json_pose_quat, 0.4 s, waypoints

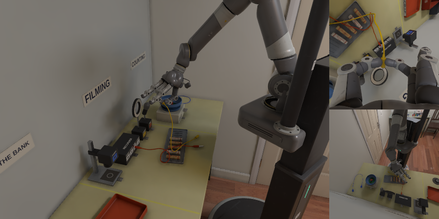R 464 354 292, 4 54 -84, -7 84 54, 5, tips 0 -16 157, 30 103 174, 0 11 159, -30 108 170. Base. Camera -378 960 834, 70 -52 -49, -60 -80 -1
{"arm": {"position": [0.464, 0.354, 0.292], "rotation": [0.031, -0.028, 0.959, 0.280], "gripper": 0.005, "thumb": [0.000, -0.016, 0.157], "index": [0.030, 0.103, 0.174], "middle": [0.000, 0.011, 0.159], "ring": [-0.030, 0.108, 0.170]}, "base": [0.000, 0.000, 0.000]}

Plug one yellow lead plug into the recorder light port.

{"arm": {"position": [0.476, 0.398, 0.156], "rotation": [-0.016, -0.153, 0.932, 0.328], "gripper": 0.000, "thumb": [0.000, -0.009, 0.153], "index": [0.030, 0.107, 0.170], "middle": [0.000, -0.001, 0.152]}}
